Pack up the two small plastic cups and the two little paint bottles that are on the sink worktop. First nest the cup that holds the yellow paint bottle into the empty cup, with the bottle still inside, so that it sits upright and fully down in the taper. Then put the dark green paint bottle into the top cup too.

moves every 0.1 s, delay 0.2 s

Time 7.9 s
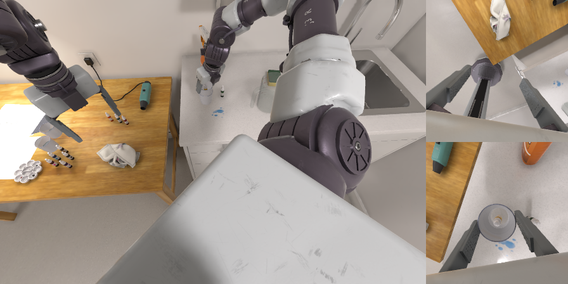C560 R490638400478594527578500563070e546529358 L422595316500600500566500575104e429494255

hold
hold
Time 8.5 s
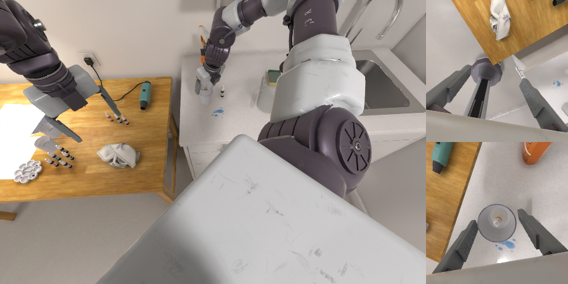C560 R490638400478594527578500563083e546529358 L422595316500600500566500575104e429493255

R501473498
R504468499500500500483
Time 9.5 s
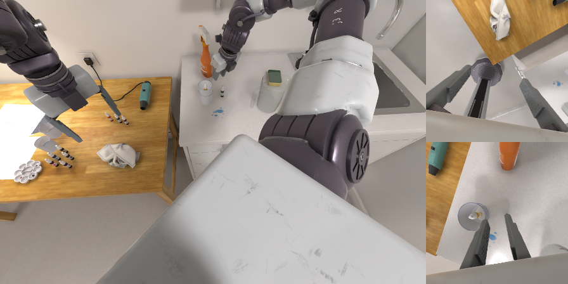C560 R506630406478594526577500563030e561527353 L422595316500600500566500575104e428494255

R502509499
R500503499
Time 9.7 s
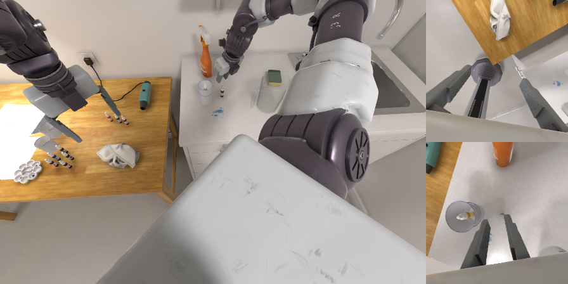C560 R508633406478594526577500563030e562530353 L421595316500600500566500575104e428494254

hold
hold
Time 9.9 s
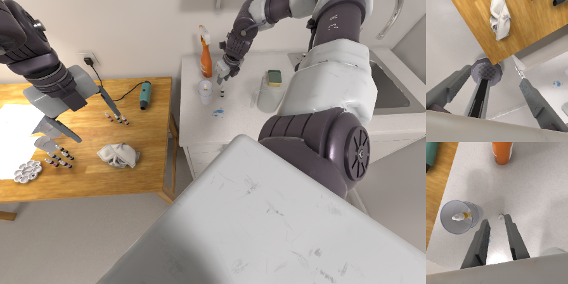C560 R509636407479594526577500563030e562531353 L422595316500600500566500575104e429494255

hold
hold
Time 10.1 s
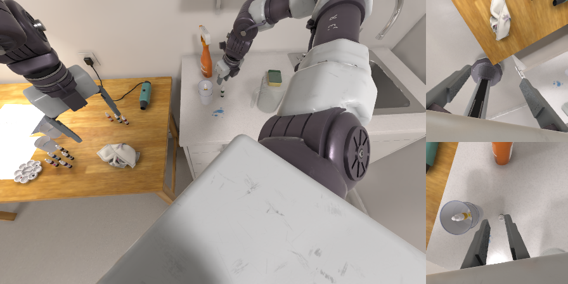C560 R509636407479594527578500563030e562531353 L422595316500600500566500575104e429494255

R502503501
R503508504
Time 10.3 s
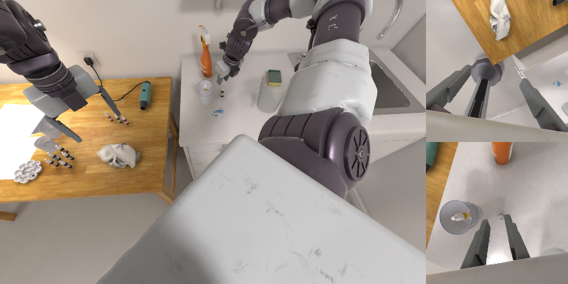C560 R509636407479594527578500563030e562531353 L422595316500600500566500575104e429494255

R503515503
R501518501500500501497
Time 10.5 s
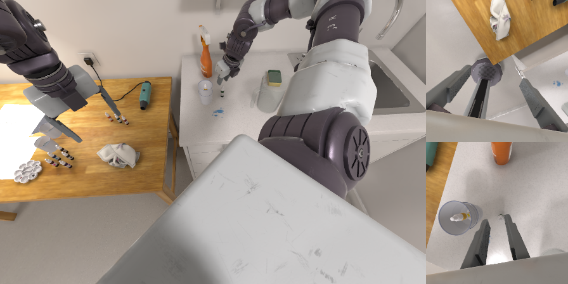C560 R509637407479594526578500563030e562532354 L422595316500600500566500575104e429494255

R501518498
R501513498500500500471
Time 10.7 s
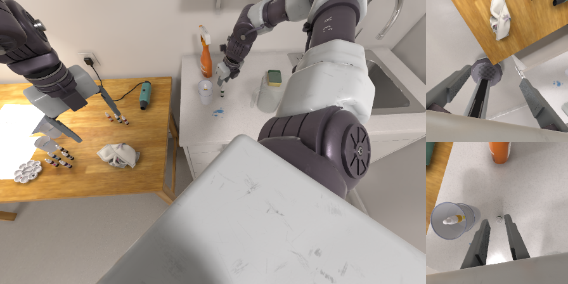C560 R509639408479594526577500563030e560533354 L422595316500600500566500575104e429494255

R500507498
R500502499
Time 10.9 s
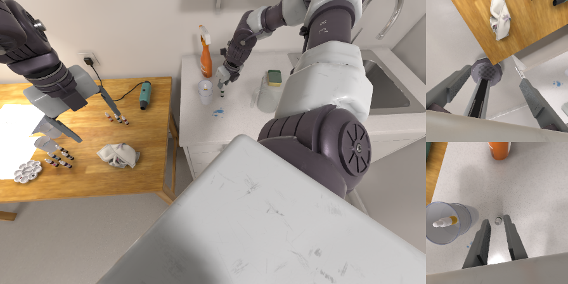C560 R510644408478594526577500563025e559535355 L422595316500600500566500575104e429494254

R500500498
hold
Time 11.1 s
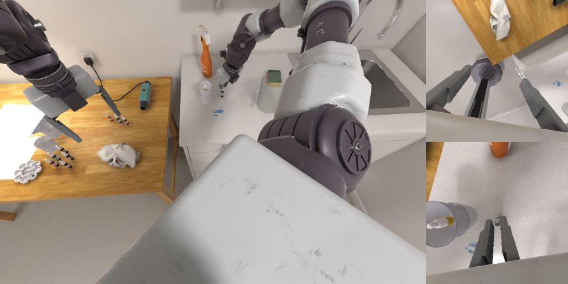C560 R510646408479594526577500563014e558536356 L422595316500600500566500575104e429494254

hold
hold
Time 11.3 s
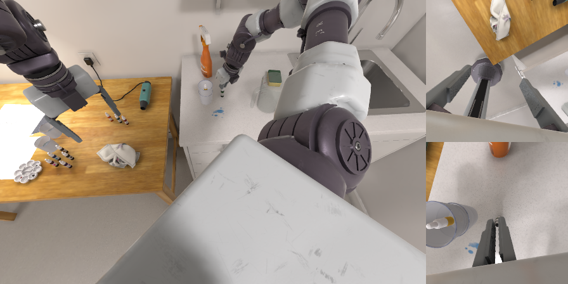C560 R510646408479594526577500563008e558536356 L422595316500600500566500575104e429494255

R501491499
R501480499
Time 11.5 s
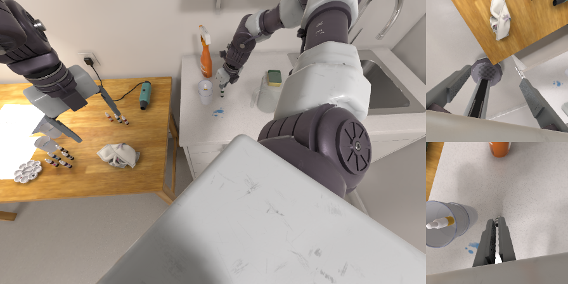C560 R509646408479594526577500563008e558536356 L422595316500600500566500575104e429494255

R500464498
R500452497
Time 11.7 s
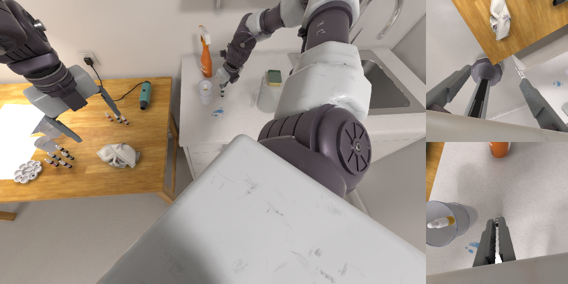C560 R510644408479594526577500563008e559536355 L422595316500600500566500575104e429494254

R498445497
R493445497500501500500
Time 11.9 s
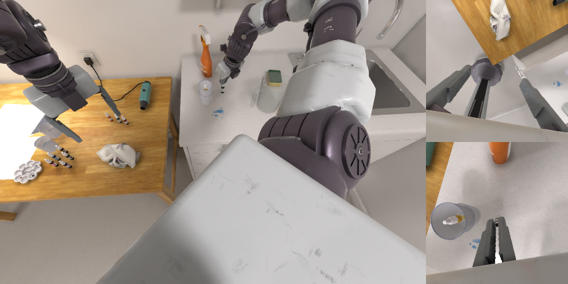C560 R510637408478594526577500563008e561533354 L422595316500600500566500575104e429494254

R482454495
R470466493
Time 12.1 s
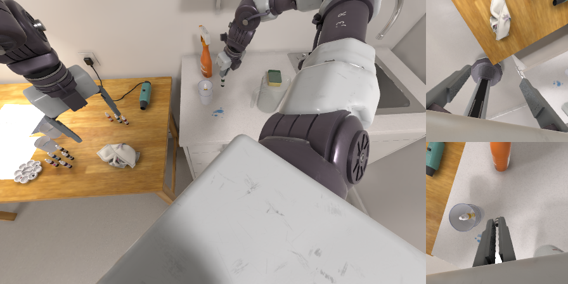C560 R509626408478594526577500563008e564529352 L422595316500600500566500575104e428494255

R459483491
R453495489
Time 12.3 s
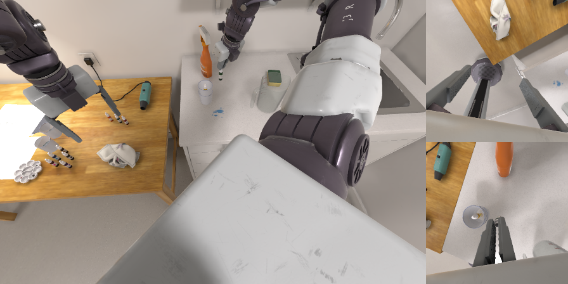C560 R505618408478594527578500563008e563525351 L421595316500600500566500575104e428494255

R459502490
R472501492
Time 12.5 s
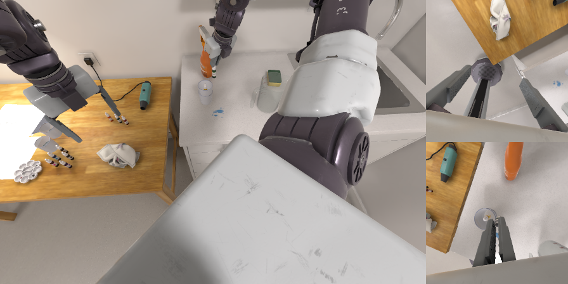C560 R499615407479594527578500562008e558520352 L421595316500600500566500575104e428494255

R487500495
hold
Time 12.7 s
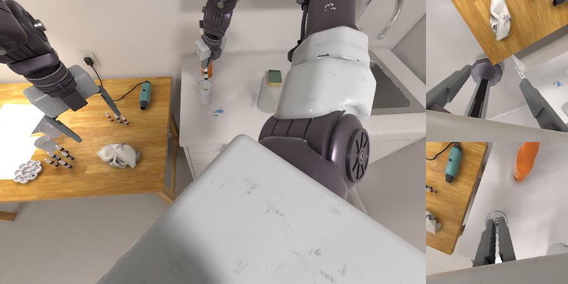C560 R491616405479594526578500562008e550518353 L422595316500600500566500575104e429494255

R500498498
hold
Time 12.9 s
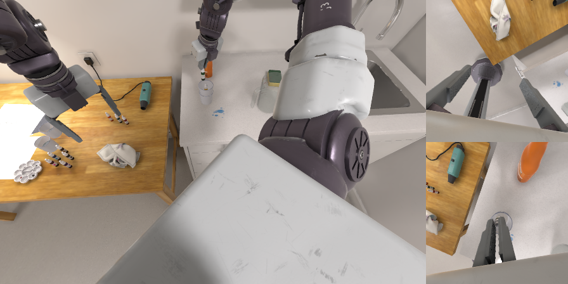C560 R487617404479594526578500563008e548518354 L422595316500600500566500575104e429493255

hold
hold
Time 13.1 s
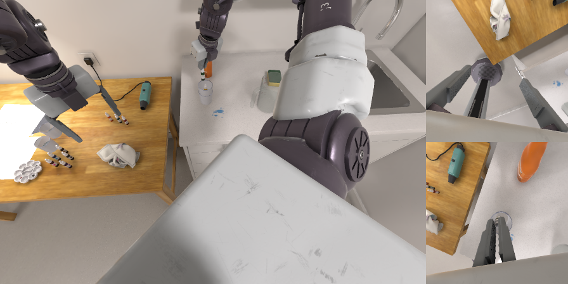C560 R487616404478594526578500563008e548518354 L422595316500600500566500575104e429493255

hold
hold
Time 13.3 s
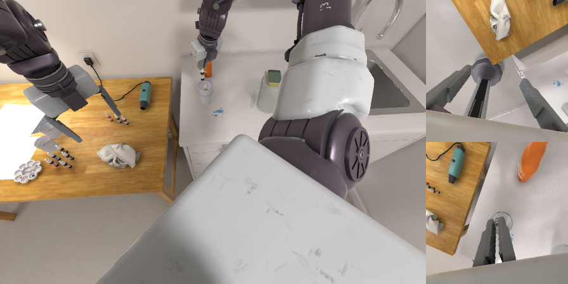C560 R487616404478594526578500563008e547518354 L422595316500600500566500575104e429494255

R501505499
R500513499
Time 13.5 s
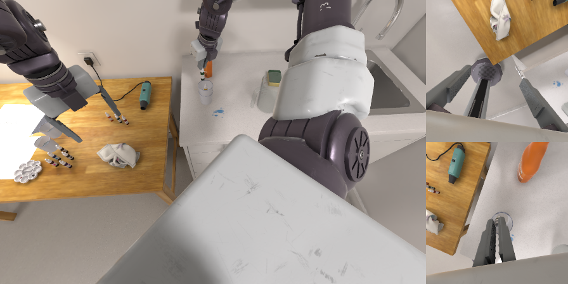C560 R487616404478594526578500563008e548518354 L422595316500600500566500575104e429494255

R500521499501500499500
R500525499
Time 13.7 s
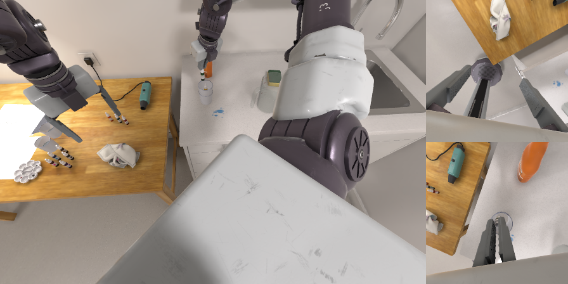C560 R487618404479594526578500563008e547518354 L422595316500600500566500575104e429493255

R500528498
R501526497500500499500
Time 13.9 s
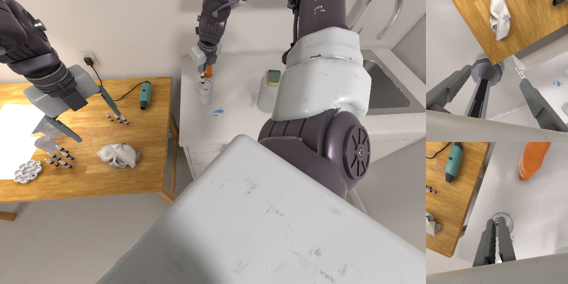C560 R487622404479594527578499563008e546520355 L422595316500600500566500575104e429494255

R502521497
R501515498
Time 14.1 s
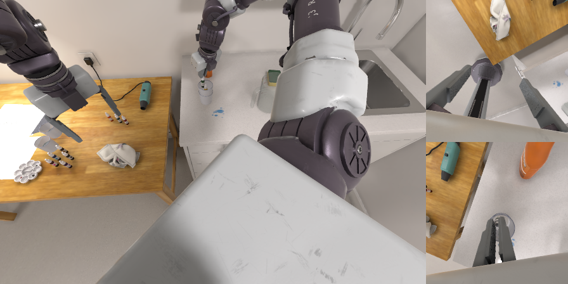C560 R487627404480594527578499563008e544523356 L422595316500600500566500575104e429494255

R501511498501500500500
R501508498501500500510
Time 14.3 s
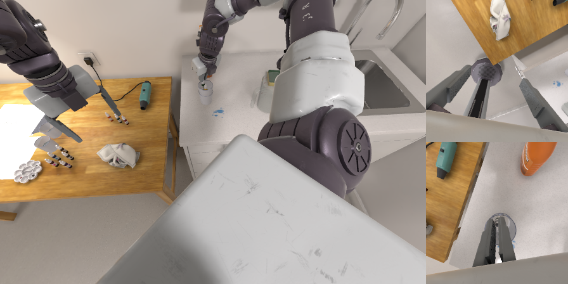C560 R487633404480594527578498563008e543525357 L422595316500600500566500575104e429493254

R500504498500500500509
hold
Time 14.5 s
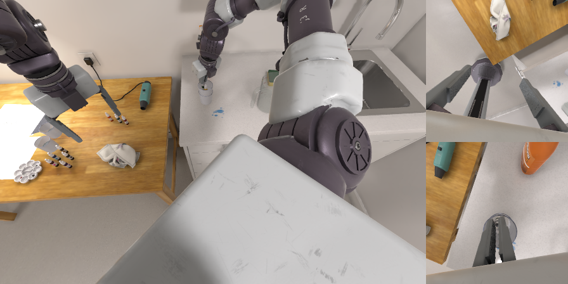C560 R487635404480594527578498563008e542527358 L422595316500600500566500575104e429493255

hold
hold
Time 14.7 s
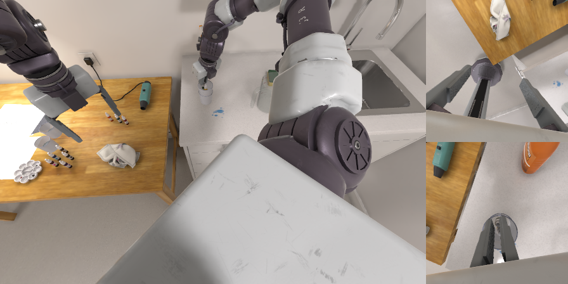C560 R487636404480594527578498563016e542528358 L422595316500600500566500575104e429493255

hold
R501493498
R501485498501500500508
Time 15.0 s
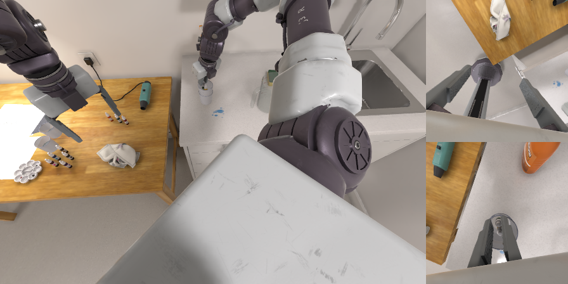C560 R487636404480594527578498563017e542528358 L422595316500600500566500575104e429493255

R501474497
R502465495500500500524
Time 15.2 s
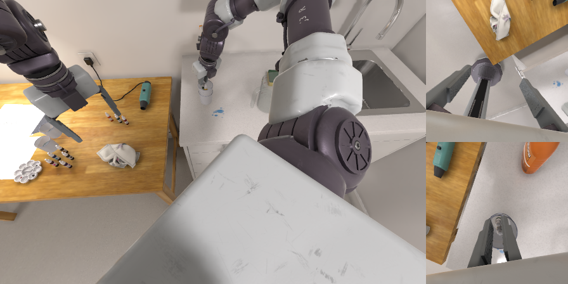C560 R487634404480594527578498563017e542527358 L422595316500600500566500575104e429493254

R507459489
R512458482500500500524
